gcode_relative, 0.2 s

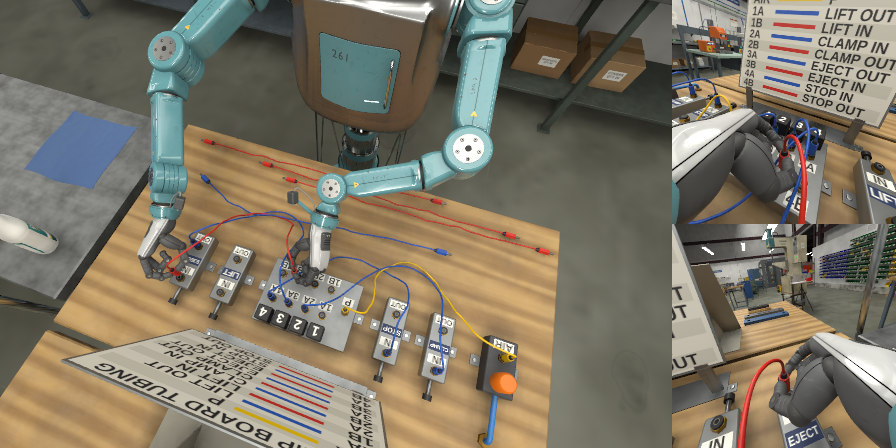R 721 -239 82, 43 61 -67, 81 -58 0, 3, tips 18 34 107, 18 58 108, 6 45 62. L 627 11 75, 51 -54 -67, -72 -69 0, 3, tips 18 -34 107, 18 -58 108, 7 -45 62. Base. Camera 788 177 806, -39 -14 -91, -33 94 0

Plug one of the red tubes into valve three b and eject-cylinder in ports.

T1 G91 G1 X2.6 Y-2.6 Z-2.4 A-2.6 B-1.0 C0.0 S0.0
T2 G91 G1 X2.8 Y4.6 Z-1.5 A2.4 B0.6 C0.0 S0.0
